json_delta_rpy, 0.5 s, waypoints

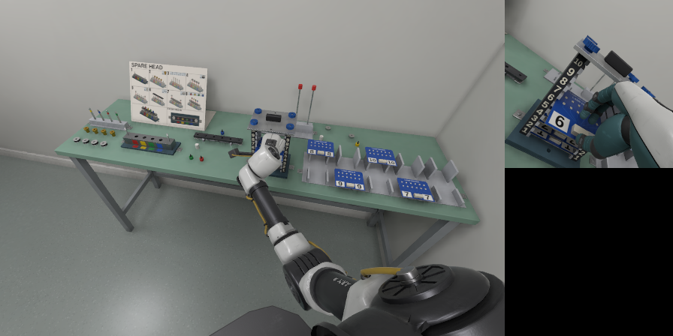R 603 -395 143, 34 -28 -90, 68 -58 44, 21, tips 15 28 125, 24 64 126, 6 65 125, -10 42 57, -22 41 52. Base. Head -28 45. Camera 67 -42 713, 62 -33 -71, -47 -88 0

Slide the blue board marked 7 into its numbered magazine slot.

{"arm": {"position": {"x": 24.5, "y": -20.8, "z": 8.7}, "rotation": {"roll": -25.8, "pitch": -27.1, "yaw": 6.4}, "grip": 0.21, "thumb": {"thumb_x": 0.0, "thumb_y": 1.0, "thumb_z": -1.0}, "index": {"index_x": -0.1, "index_y": 0.1, "index_z": -0.1}, "middle": {"middle_x": -0.1, "middle_y": 0.1, "middle_z": -0.2}, "ring": {"ring_x": 0.1, "ring_y": -1.6, "ring_z": 8.4}, "little": {"little_x": 0.6, "little_y": -1.3, "little_z": 7.0}}}
